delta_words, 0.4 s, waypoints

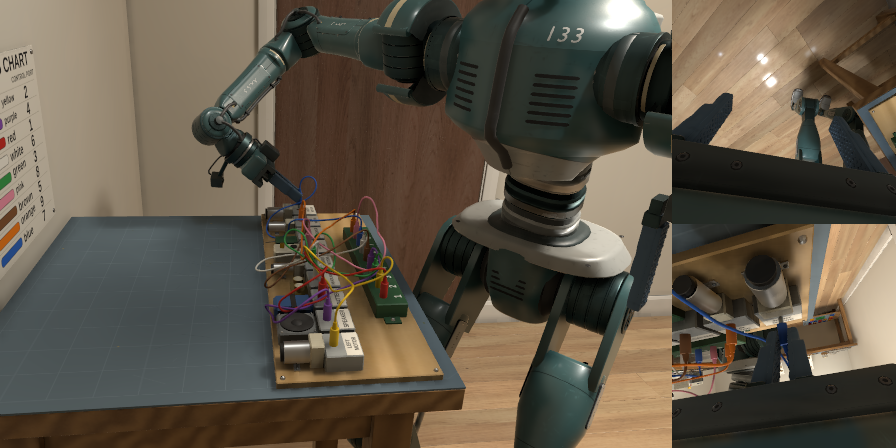R -63 375 1079, 76 64 12, -16 0 99, 10. L 308 217 372, 0 100 0, -72 0 69, 110. Base. Camera 444, 2 37 93, 100 -5 0

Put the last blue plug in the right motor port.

R down 14 tipaway 0 close 10 L right 0 B500500500
